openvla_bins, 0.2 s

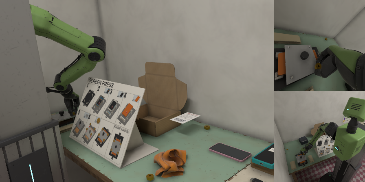R -350 117 1538, 11 96 24, 15 -26 95, 18, tips 15 30 124, 24 64 125, 6 63 125, -10 40 65. Base. Camera 528, -10 -96 -26

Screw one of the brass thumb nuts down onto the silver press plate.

128 128 128 140 212 149 9 128 127 129 128 128 128 128 128 128 128 128 127 128 128 128
